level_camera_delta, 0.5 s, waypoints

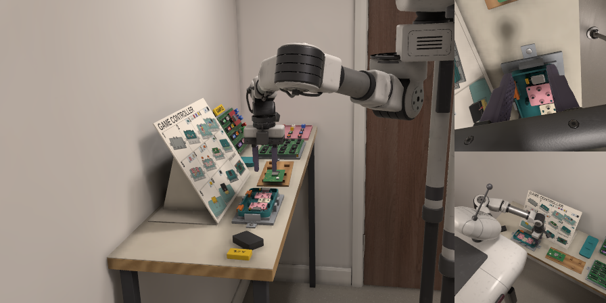R 89 395 1319, -1 100 0, 97 1 -23, 40. Base. Camera 483, -1 25 97, 100 6 0

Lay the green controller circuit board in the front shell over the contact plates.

R530502629499496499536 B500500500
